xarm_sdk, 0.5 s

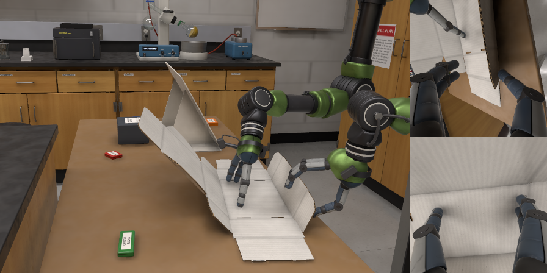R 483 -34 17, 21 -3 -98, -5 -100 2, 126, tips 0 -76 145, 12 74 147, -12 75 146. L 368 150 79, 66 -28 -70, -64 28 -71, 70, tips 0 45 146, 12 -43 147, -12 -43 147. Base. Camera 692 947 464, -12 -95 -29, -99 11 3
right.set_servo_cartesian([483.4, -33.7, 17.1, 178.7, -12.4, -2.5])
right.set_gripper_position(850)
right.move_thumb(0.0, -75.7, 145.0)
right.move_index(11.5, 73.7, 146.7)
right.move_middle(-11.5, 75.2, 146.4)
left.set_servo_cartesian([368.4, 150.2, 78.8, -134.4, 0.2, -113.1])
left.set_gripper_position(472)
left.move_thumb(0.0, 44.5, 145.8)
left.move_index(11.5, -42.7, 146.7)
left.move_middle(-11.5, -42.7, 146.7)
base.move(0.0, 0.0, 0.0)

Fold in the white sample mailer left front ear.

right.set_servo_cartesian([480.9, -35.0, -0.1, 179.0, -12.2, -2.0])
right.set_gripper_position(796)
right.move_thumb(0.0, -64.9, 149.9)
right.move_index(11.5, 73.6, 146.8)
right.move_middle(-11.5, 44.0, 153.4)
left.set_servo_cartesian([414.3, 122.4, 86.3, -125.6, 0.0, -141.3])
left.set_gripper_position(475)
left.move_thumb(0.0, 44.2, 145.8)
left.move_index(11.5, -42.9, 146.8)
left.move_middle(-11.5, -42.9, 146.8)
base.move(0.0, 0.1, 0.0)
